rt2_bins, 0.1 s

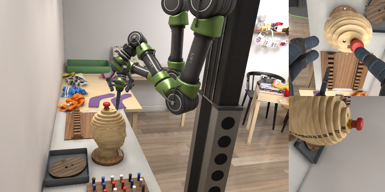R 366 -237 285, 24 90 -36, 9 35 93, 126, tips 0 -103 127, 12 102 129, -12 102 129. L 354 -66 389, 1 -1 -100, 100 8 1, 53, tips 0 35 145, 12 -34 146, -12 -35 146. Base. Camera 414 1035 740, -15 -93 -33, -99 14 7

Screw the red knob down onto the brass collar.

0 128 128 128 128 128 128 0 128 128 128 128 128 128 128 128 128 128 128 128 128 128 128 147 128 128 128 128 128 128 128 128 128 128 128 128
